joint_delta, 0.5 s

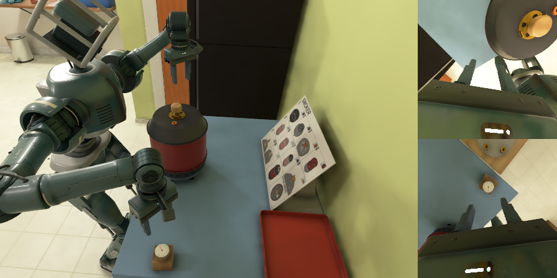R joints 115 66 -106 97 -79 96 -120, 449 -375 201, -1 0 -100, -50 -87 0, 58. L joints 126 41 -85 108 -54 107 -143, 345 150 356, -1 0 -100, -60 -80 0, 50. Torso joints 344. Base. Camera 660 -734 803, -17 76 -62, 97 24 2

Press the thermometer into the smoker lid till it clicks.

R405518469513443386491500 L509704492576480573384500 B500500500
